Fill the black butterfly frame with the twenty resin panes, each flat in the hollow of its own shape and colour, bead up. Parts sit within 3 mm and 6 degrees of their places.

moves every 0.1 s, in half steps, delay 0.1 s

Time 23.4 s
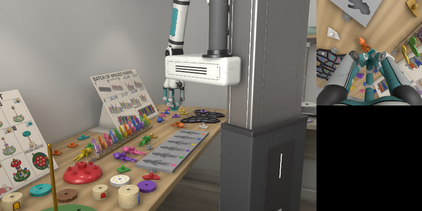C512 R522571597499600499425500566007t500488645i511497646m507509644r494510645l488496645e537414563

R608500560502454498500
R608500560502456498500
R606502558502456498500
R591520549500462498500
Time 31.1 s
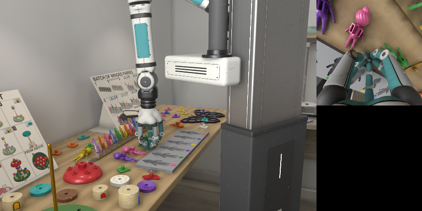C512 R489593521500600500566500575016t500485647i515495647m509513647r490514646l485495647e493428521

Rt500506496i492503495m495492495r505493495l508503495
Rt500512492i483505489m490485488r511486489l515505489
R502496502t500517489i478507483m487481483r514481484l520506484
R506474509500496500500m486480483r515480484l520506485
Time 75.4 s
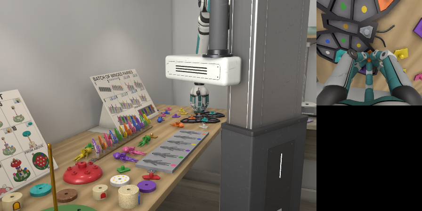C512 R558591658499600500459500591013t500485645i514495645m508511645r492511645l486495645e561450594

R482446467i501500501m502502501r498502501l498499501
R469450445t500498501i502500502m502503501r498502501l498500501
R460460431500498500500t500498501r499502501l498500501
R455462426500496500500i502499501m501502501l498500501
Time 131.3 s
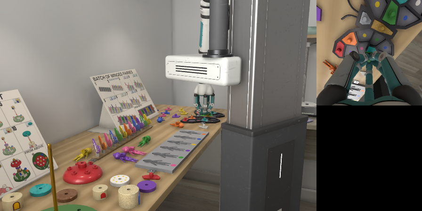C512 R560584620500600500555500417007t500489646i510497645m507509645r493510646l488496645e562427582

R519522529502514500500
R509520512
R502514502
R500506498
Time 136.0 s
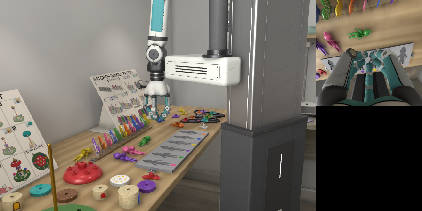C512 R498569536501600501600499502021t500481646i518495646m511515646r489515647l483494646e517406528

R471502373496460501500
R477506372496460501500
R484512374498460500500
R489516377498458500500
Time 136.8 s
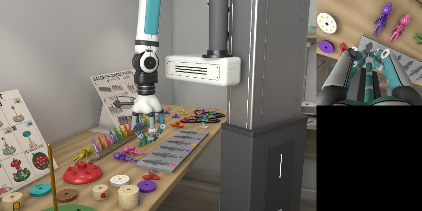C512 R490574482500600501580499561021t500481646i518495646m511515646r489515647l483494646e511412489

R513534415498468500500
R511518430496472499500
R505512452498482498500
R502512473498490500500
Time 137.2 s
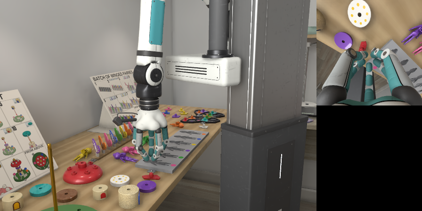C512 R492581462500600501562499579021t500481646i518495646m511515646r489515647l483494646e511419474

R499508488
hold
hold
R502498502500500500500
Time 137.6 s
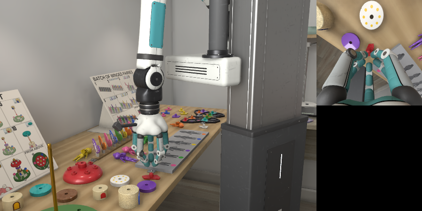C512 R492583458500600500558500581021t500481646i518495646m511515646r489515647l483494646e510421471

hold
hold
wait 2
R501500504
R501500506
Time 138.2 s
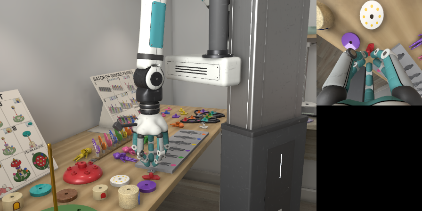C512 R492583458500600500558500581021t500481646i518495646m511515646r489515647l483494646e511421471

hold
R500498502
hold
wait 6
R502516500
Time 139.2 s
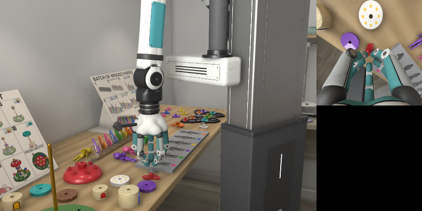C512 R492583459500600500558500581021t500481646i518495646m511515646r489515647l483494646e510421472

R502534500
R500538500500498500500
R500534500t500501500i499500500m499499500r501499500l501500500
R502524502t500504500i496501500m497496500r503496500l504501500
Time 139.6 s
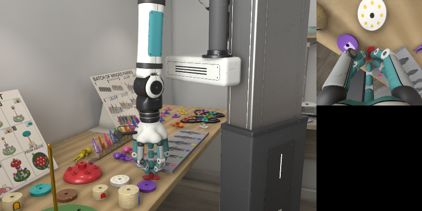C512 R492590458500600500558499582021t500481646i518495646m511515646r489515647l483494646e507426469

R500514502
Rt500505500i496501500m497496500r503496500l504502500
Rt500503500i496501500m497496500r503497500l504502500
R502500502t500503499i496501498m497497498r503497498l503501498
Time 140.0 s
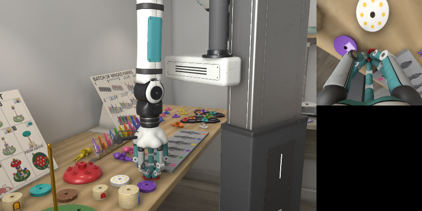C512 R492593458500600500557500582012t500486647i514496646m508511647r492511647l486495646e505429468

Rt500508494i488504492m493490492r507490492l512504492
R502496502t500514490i481506486m488484485r512483485l519506486
R500474502t500515490i480506486m488482485r513482485l520506486
R499452506m489484487
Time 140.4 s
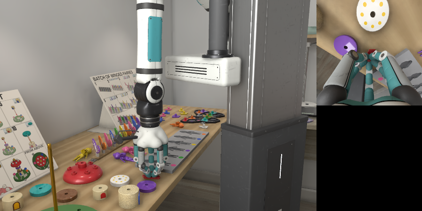C512 R493592458500600500557500582007t500487645i511496645m506509645r494509645l489496645e505429468

R499444531500496500500r512484487
R498446562500492500500
R495440594500486500500
R494432616500482500500
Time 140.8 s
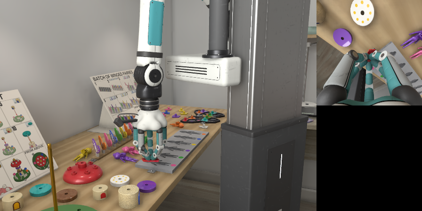C512 R492580468500600500554500584007t500487645i511496645m506509645r494509645l489496645e509419476

R497434624500482500500
R502444625500482500500
R503466622502482500500
R503488622502482500500
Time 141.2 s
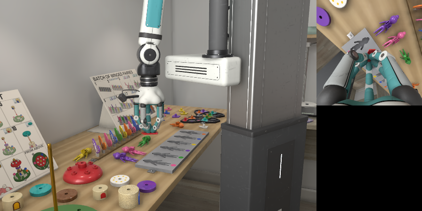C512 R491567494500600499542501591007t500487645i511496645m506509645r494509645l489496645e516406498

R507500621502480500500
R511500621502480500500
R515500620502482500500
R517500621502482500500
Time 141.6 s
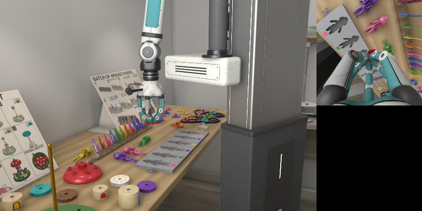C512 R494566524500600499526501596007t500487645i511496645m506509645r494509645l489496645e518405520

R519500619502480500500
R521500618502480502500
R525500617504482501500
R529500617504482499500
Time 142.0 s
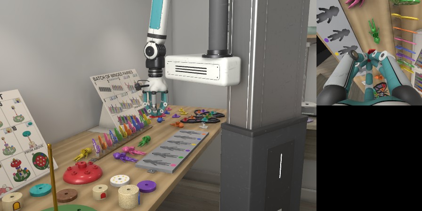C512 R498566547499600499514501599007t500487645i511496645m506509645r494509645l489496645e521405532

R530500614502480500500
R532500614502480500500
R534500613502482500500
R536500613502482500500
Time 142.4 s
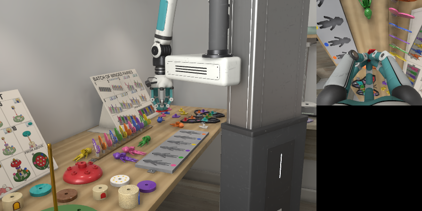C512 R504566572499600499500501600007t500487645i511496645m506509645r494509645l489496645e528407546

R540500612502480498500
R544498611502480498500
R546500611502482500500r511483487
R548500610502482500500
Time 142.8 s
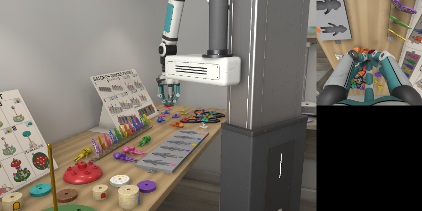C512 R513566596500600499485501599007t500487645i511496645m506509645r494509645l489496645e535411558

R552500609502482500500
R553498607502482500500
R556498604502482500500
R558500604502480500500
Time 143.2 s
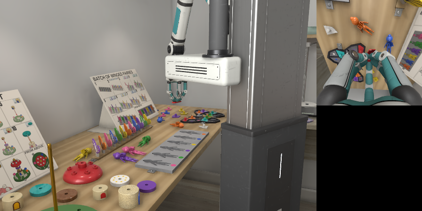C512 R524566620500600499471501596007t500487645i511496645m506509645r493509645l489496645e542416568

R560500603502480500500
R562502603502482500500
R566522602502482500500
R568544599502482498500
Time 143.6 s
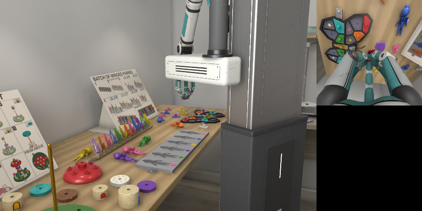C512 R540569646499600499456500590007t500487645i511496645m506509645r493509645l489496645e552428581

R570560599502482498500
R571566595502482500500m490485488
R560556576502486502500
R545542555502490500500
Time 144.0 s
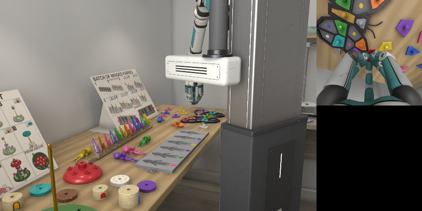C512 R554581665500600499445501584007t500487645i511496645m506509645r493509645l489496645e558444591

R526532531502494500500
R509530512
R500522502
R500514498
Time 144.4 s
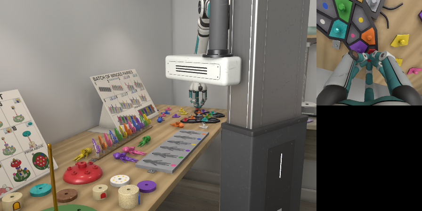C512 R559588671500600499442501582007t500487645i511496645m506509645r493509645l489496645e562456596

R500506498502500500500
hold
hold
hold
hold
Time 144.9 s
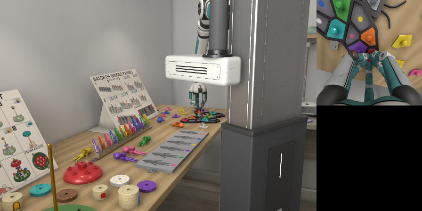C512 R559590671500600500442500582007t500487645i511496645m506509645r493509645l489496645e562458596

hold
R499496494
hold
hold
hold
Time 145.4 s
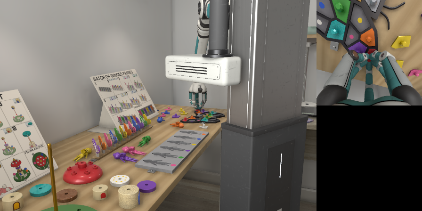C512 R558590671500600500442500582007t500487645i511496645m506509645r493509645l489496645e561457596

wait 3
Ri480505486m491485489r510483487
hold
R500500498500498500500
R500502498500496500500
R500504498500496500500t500508495i489503493m495491494r506490493l511503493
R500506498t500501500i499500500m499499500r501499500l501500500
R500506498t500499500i501500500m500501500r500501500l499500500
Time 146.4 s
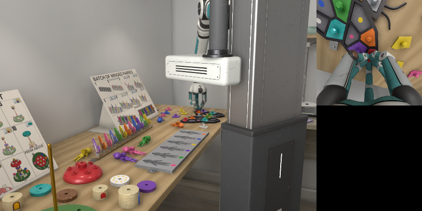C512 R558591671500600500441500581007t500487645i511496645m507509645r493508645l489496645e561458596

Rm500501500r500501500
Rt500500499i500500499m500500499r500500499l500500499
Rt500499499i500500499m501500499r499500499l499500499
hold
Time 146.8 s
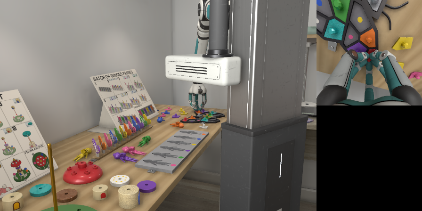C512 R558592671500600500441500580011t500485646i513496645m508511646r492510646l487495645e561459596

hold
hold
R502474498i501499500m500501500r500501500
R501454494500502500500
R499464476500518500500
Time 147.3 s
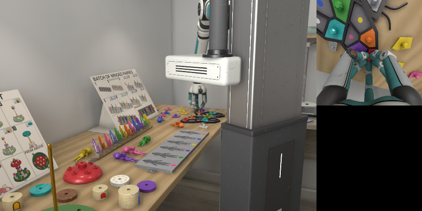C512 R558590671500600500441500580012t500484645i514495645m508511645r491511645l486495645e561457596

R497486451500538500500t500499501i502500501m502502501r498502501l498499501
R497494431500556500500t500498501i503500501m502503501r498503501l497499501
R498496418500568500500t500497501m502503501r498503501
R497498413500572500500t500498501i502499501l498499501
